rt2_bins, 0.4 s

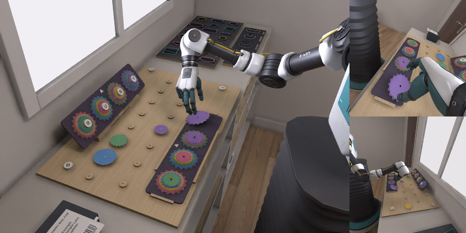R 404 -361 92, -30 10 -95, 26 96 2, 82, tips 15 -2 124, 24 95 126, 6 95 126, -10 40 66, -21 39 59. Base. Camera 378 585 756, 9 -79 -61, -99 -13 2

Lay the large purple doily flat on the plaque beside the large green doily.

0 128 126 127 128 128 128 38 128 128 128 128 128 128 128 128 128 128 128 128 128 128 128 128 128 128
